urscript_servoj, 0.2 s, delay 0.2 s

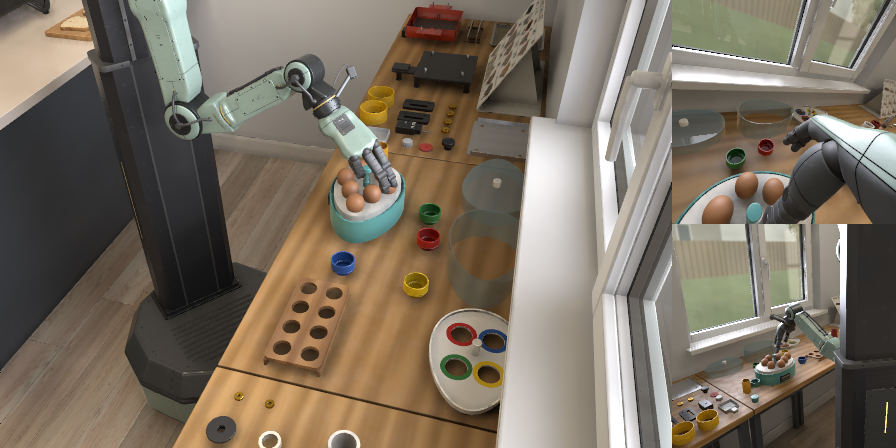R joints -37 -2 125 -11 -83 44, 477 287 160, 3 34 -94, 100 -6 1, 115, tips 19 -13 147, 31 125 149, 8 124 150, -13 48 79. Torso joints 728. Base. Camera 1420 -423 957, -65 42 -63, 55 83 -1
servoj([-0.6402, -0.0290, 2.1785, -0.1882, -1.4468, 0.7737])
rq_move(0)
set_thumb([0.019, -0.013, 0.147])
set_index([0.031, 0.125, 0.149])
set_middle([0.008, 0.124, 0.150])
set_ring([-0.013, 0.048, 0.079])
set_torso([0.728])
set_base([0.000, 0.000, 0.0000])

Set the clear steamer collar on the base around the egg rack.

servoj([-0.7101, 0.0891, 2.0596, -0.3289, -1.3951, 0.7347])
rq_move(47)
set_thumb([0.019, -0.001, 0.149])
set_index([0.031, 0.111, 0.150])
set_middle([0.008, 0.108, 0.150])
